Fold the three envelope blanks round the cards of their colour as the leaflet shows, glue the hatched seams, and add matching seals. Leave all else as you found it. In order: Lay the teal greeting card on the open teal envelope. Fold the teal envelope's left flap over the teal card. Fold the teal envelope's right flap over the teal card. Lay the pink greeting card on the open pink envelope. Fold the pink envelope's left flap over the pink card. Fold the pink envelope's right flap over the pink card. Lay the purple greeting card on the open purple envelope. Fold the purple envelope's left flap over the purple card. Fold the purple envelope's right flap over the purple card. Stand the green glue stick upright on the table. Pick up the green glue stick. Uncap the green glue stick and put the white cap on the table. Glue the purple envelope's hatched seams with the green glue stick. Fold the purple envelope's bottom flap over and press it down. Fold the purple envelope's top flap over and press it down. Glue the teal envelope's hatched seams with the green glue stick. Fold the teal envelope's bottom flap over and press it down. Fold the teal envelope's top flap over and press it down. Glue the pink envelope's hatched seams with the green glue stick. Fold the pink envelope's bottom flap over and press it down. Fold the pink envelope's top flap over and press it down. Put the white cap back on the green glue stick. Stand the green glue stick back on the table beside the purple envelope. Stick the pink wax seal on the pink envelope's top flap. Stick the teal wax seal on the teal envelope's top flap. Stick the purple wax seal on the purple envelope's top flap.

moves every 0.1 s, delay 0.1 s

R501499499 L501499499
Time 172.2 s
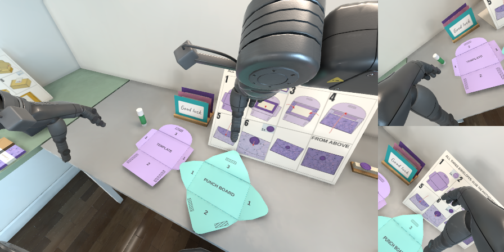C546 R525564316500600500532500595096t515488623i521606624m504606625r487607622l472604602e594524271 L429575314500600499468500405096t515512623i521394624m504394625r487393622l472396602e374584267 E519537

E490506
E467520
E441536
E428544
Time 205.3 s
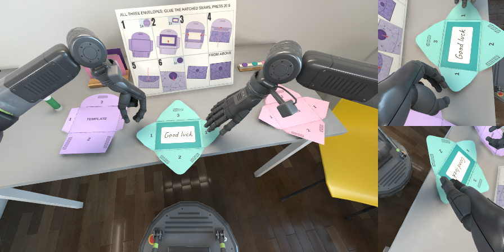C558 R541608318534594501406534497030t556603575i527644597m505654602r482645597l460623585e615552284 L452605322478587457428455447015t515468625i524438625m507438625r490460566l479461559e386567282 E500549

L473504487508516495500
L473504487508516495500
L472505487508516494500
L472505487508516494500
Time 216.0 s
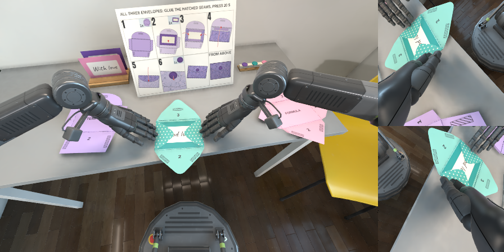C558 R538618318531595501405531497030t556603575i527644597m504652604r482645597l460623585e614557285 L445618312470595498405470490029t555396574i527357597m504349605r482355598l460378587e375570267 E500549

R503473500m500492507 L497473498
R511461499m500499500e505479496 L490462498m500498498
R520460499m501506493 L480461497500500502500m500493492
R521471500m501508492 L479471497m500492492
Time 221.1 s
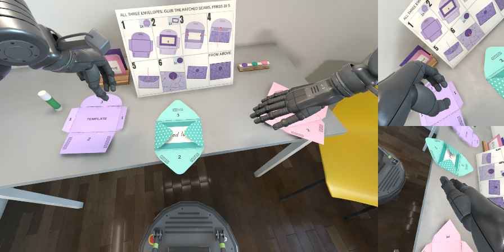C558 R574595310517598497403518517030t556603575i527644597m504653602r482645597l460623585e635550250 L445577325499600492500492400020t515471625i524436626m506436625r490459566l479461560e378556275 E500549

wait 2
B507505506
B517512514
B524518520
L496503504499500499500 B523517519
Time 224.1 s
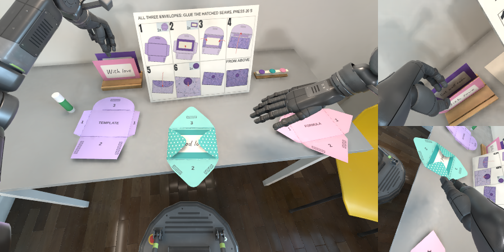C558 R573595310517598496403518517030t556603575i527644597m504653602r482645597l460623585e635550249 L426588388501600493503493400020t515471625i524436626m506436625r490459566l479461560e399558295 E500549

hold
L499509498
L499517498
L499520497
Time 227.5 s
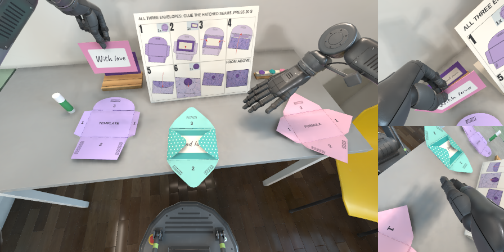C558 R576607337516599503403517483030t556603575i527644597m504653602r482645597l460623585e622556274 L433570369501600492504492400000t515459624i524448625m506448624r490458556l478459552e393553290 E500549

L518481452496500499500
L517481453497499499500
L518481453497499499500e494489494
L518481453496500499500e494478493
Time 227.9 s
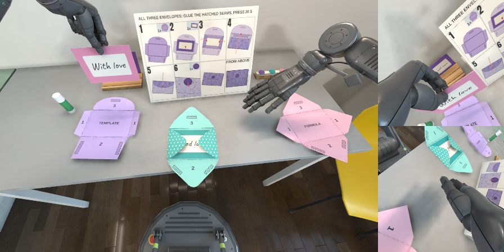C558 R576607338517599503403517483030t556603575i527644597m504653602r482645597l460623585e622556274 L440562349502599488504488401000t515459624i524448625m507448625r490457556l478458551e388551287 E500549

L525488459495500499500e498473496
R500499499 L534502471493499499500e507475504
Re499496501 L543513484491498499500e519484517
L545521495490498498500e528498524
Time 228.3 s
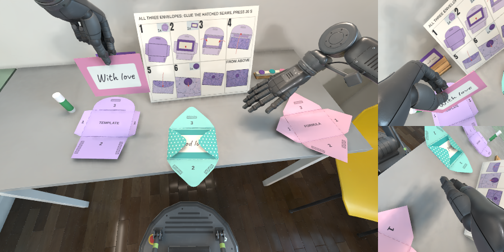C558 R576607338517599503403517483030t556603575i527644597m504653602r482645597l460623585e623556275 L453560335503598481505480402000t515459624i524448625m507448625r490457556l478458551e387541285 E500549

L546525500490498498500e532505526
L545526501490498498500m499506496
L545526501491499498500
L545526501491499498500
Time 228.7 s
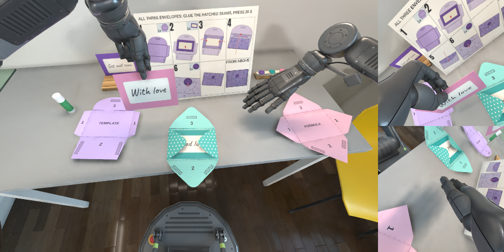C558 R576607338517599503403517483030t556603575i527644597m504653602r482645597l460623585e622555274 L473571334506594466507466406000t515459624i524448625m506448624r490457556l478458551e400542296 E500549

L545526501491498498500
L544526501491498498500
L544526502491498498500
L544525502492498498500
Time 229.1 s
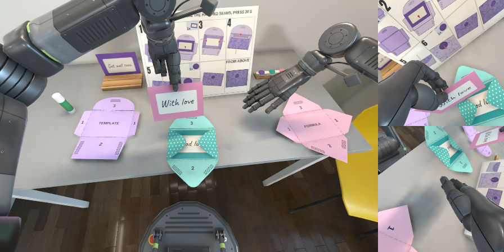C558 R576607338517599503403517483030t556603575i527644597m504653602r482645597l460623585e622555274 L493583334509588453509453412000t515459624i524448625m506448624r490457556l478458551e417547304 E500549

L535520500494498498500e532508508
L516508499
hold
hold
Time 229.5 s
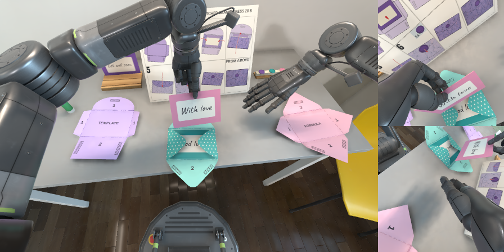C558 R575607337517599503403517483030t556603575i527644597m504653602r482645597l460623585e622555274 L504589334511584447510446416000t515459624i524448625m506448624r490457556l478458551e429550307 E500549

L498499499
hold
hold
B500496500
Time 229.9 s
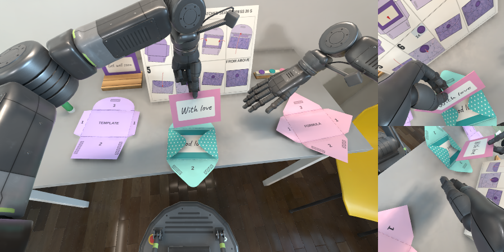C558 R576607338517599503403517483030t556603575i527644597m504653602r482645597l460623585e622555274 L504589334512584447510446416000t515459624i524448625m506448624r490457556l478458551e429550307 E500549

B500489500
B501480500
B501472500
R502500499500500500500 B501465499
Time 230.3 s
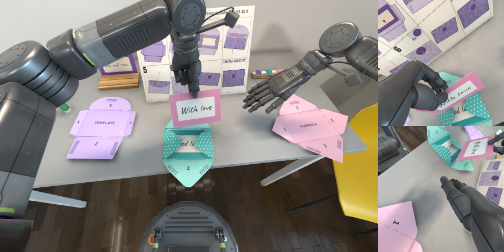C558 R576606338517598503403517483030t556603575i527644597m504653602r482645597l460623585e622555274 L505589335512584447509446416000t515459624i524448625m506448624r490457556l478458551e429550307 E500549

B500459499
B501452499
R501499499 B501447500
B501443500
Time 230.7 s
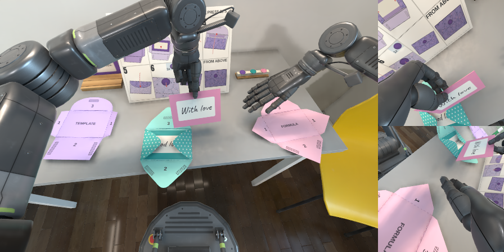C558 R576607337517598503403517483030t556603575i527644597m504653602r482645597l460623585e620555274 L505589334512584447509446416000t515459624i524448625m506448624r490457556l478458551e427550307 E500549

B501439499
B502437499
B502436499
B501436499
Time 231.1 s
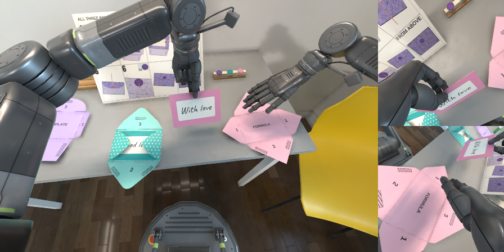C558 R576607338517599503403517483030t556603575i527644597m504653602r482645597l460623585e619555274 L504589335512584447510446416000t515459624i524448625m506448624r490457556l478458551e426550307 E500549

B501436499
B501439499
B501440499
B501444500
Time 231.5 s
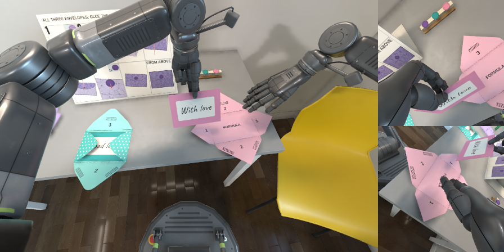C558 R575607337517598503403517483030t556603575i527644597m504653602r482645597l460623585e619555274 L504589334512584447509446416000t515459624i524448625m506448624r490457556l478458551e426550307 E500549

B501450500
B501454499
B501461499
Li499505498 B501468500
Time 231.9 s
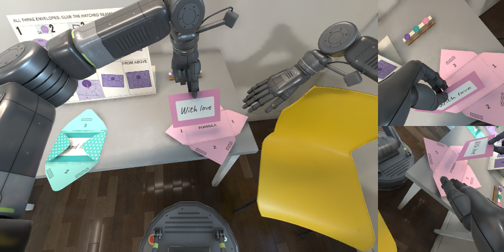C558 R575607337517599503403517483030t556603575i527644597m504653602r482645597l460623585e619554274 L504589334512584447510446416000t515459624i524448625m506448624r490457556l478458551e426550307 E500549

Lt502490496 B500475500
B500484500
B500492500
hold
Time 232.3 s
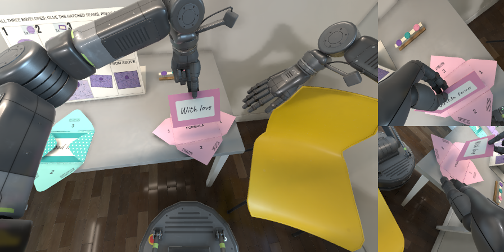C558 R575607337517599503403517483030t556603575i527644597m504653602r482645597l460623585e621554274 L504589334512584447510446416000t515459624i524448625m506448624r490457556l478458551e427550307 E500549

hold
hold
hold
hold
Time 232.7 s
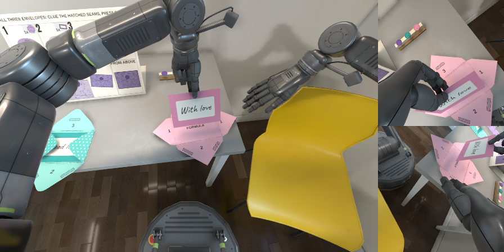C558 R576607337517598503403517483030t556603575i527644597m504653602r482645597l460623585e622554274 L504589334512584447509446416000t515459624i524448625m506448624r490457556l478458551e429550307 E500549

hold
hold
L499501499499500500500
L498510501493499499500
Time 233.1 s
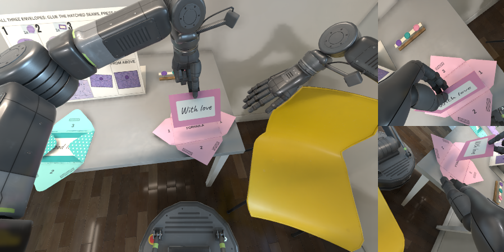C558 R576607337517598503403517483030t556603575i527644597m504653602r482645597l460623585e622555274 L504589334512584447509446416000t515459624i524448625m506448624r490457556l478458551e429550307 E500549

L498519502487499498500
L498524503484499497500
L498525503484498497500
L497525503485498498500
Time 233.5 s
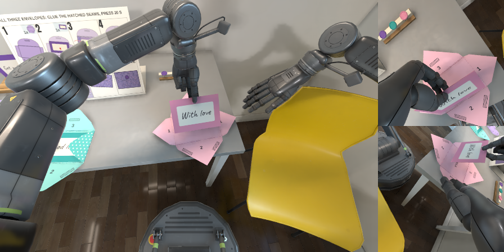C558 R576607337517598503403517483030t556603575i527644597m504653602r482645597l460623585e622555274 L504597335515572432509431428000t515459624i524448625m506448624r490457556l478458551e432556307 E500549

L497525502484499498500
L497525503484499498500
L498525503486499498500
L498521502490499498500
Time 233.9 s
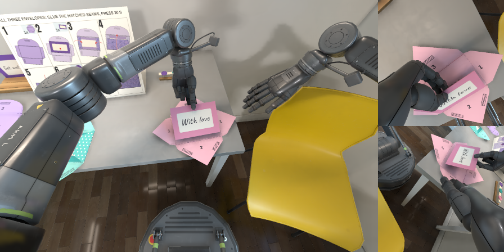C558 R576607337517598503403517483030t556603575i527644597m504653602r482645597l460623585e622555274 L503608336519553418508416447000t515459624i524448625m506448624r490457556l478458551e438563307 E500549

L498516501493499499500
L499507500
hold
hold
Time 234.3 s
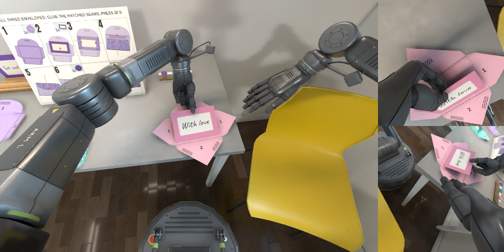C558 R575607337517598503403517483030t556603575i527644597m504653602r482645597l460623585e622554274 L503613337520546413507411455000t515459624i524448625m506448624r490457556l478458551e444567307 E500549

L499499499500500500500
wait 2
Lt501493498i499504499m500504498
Lt500498499i500501499m500501499
Lt500501500i500499500m500499500
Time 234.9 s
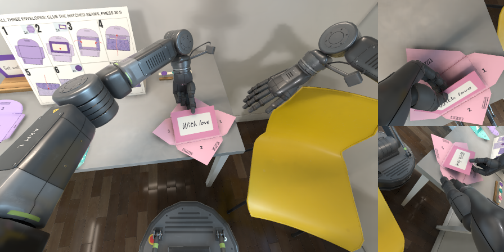C558 R576607337517598503403517483030t556603575i527644597m504653602r482645597l460623585e622555274 L503613337520546413507411455000t515460624i524448625m506448624r490457556l478458551e444567307 E500549

Lt500501500m500499500
Lt500502500i500498500m500498500
Lt500502500i500497500m500497500
Lt500506500i500493500m500494500r500501501l500501501
Lt500506500i500492500m500493501r500501502
Lr500502506l501502505
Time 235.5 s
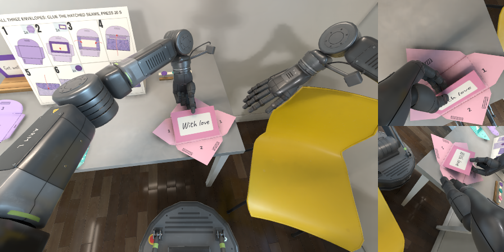C558 R576607337517598503403517483030t556603575i527644597m504653602r482645597l460623585e622555274 L503613337520546413507411455005t515463624i524443625m506444624r490457556l478458551e444567307 E500549

Li499497500m500497501r500501504l501501504
R496499498500500499500 L498498500501500500500t500501500l501502504
R479500495501500495500 L497493507506500501500r500502503l500501505
R461500492502500491500 L496485513512500502500m500499500r500502503
